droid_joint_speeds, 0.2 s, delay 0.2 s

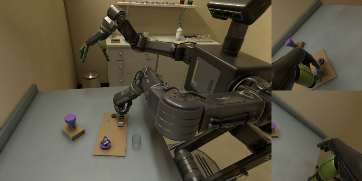R joints 88 40 -52 95 -119 102 -138, 550 -214 998, 0 0 -100, 100 0 0, 96, tips 15 -12 123, 21 106 124, 4 106 125, -13 107 122, -28 104 102. L joints 97 15 -100 112 56 -80 94, 441 -42 805, 0 0 -100, -99 17 0, 6, tips 15 -32 124, 16 -62 125, 7 -44 65, -10 -41 58, -21 -40 52. Torso joints 257. Base. Camera 500 518 1272, -18 -83 -53, -98 18 5

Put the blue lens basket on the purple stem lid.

[0.00, -0.01, 0.00, -0.01, 0.00, 0.00, 0.00, 0.00, 0.000, 0.000, 0.000, 0.000, 0.000, 0.000, 0.000, 0.000, 0.000, 0.000, 0.000, 0.000, 0.000, 0.000, 0.000, 0.11, 0.27, 0.07, -0.16, 0.19, -0.38, 0.27, 1.00, 0.000, 0.000, 0.000, 0.000, 0.000, 0.000, 0.000, -0.005, -0.002, -0.005, -0.003, -0.004, 0.000, 0.000, 0.000, -0.001, 0.000, 0.000, 0.00]
